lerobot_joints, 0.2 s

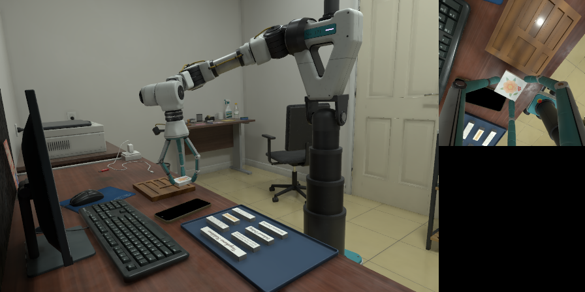R joints 61 54 -76 90 -104 82 40, 495 -264 72, -6 2 -100, -99 10 7, 64, tips 0 -37 199, 34 19 200, -34 19 200. Torso joints 412. Base. Camera 1016 524 355, -65 -74 -18, -74 67 -5
{"j1.pos": 61.0, "j2.pos": 54.1, "j3.pos": -75.7, "j4.pos": 89.7, "j5.pos": -104.2, "j6.pos": 82.2, "j7.pos": 40.3, "grip.pos": 36, "thumb_x.pos": 0.0, "thumb_y.pos": -37.3, "thumb_z.pos": 199.3, "index_x.pos": 33.6, "index_y.pos": 19.5, "index_z.pos": 199.6, "middle_x.pos": -33.8, "middle_y.pos": 19.1, "middle_z.pos": 199.5, "t1.pos": 411.9, "forward.pos": 0.0, "left.pos": 0.0, "turn_left.pos": 0.0}

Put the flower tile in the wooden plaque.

{"j1.pos": 59.0, "j2.pos": 59.3, "j3.pos": -74.3, "j4.pos": 86.3, "j5.pos": -101.0, "j6.pos": 79.3, "j7.pos": 32.4, "grip.pos": 28, "thumb_x.pos": 0.0, "thumb_y.pos": -35.2, "thumb_z.pos": 199.0, "index_x.pos": 27.8, "index_y.pos": 17.5, "index_z.pos": 198.8, "middle_x.pos": -28.0, "middle_y.pos": 17.1, "middle_z.pos": 198.6, "t1.pos": 411.9, "forward.pos": 0.0, "left.pos": -0.2, "turn_left.pos": 0.0}
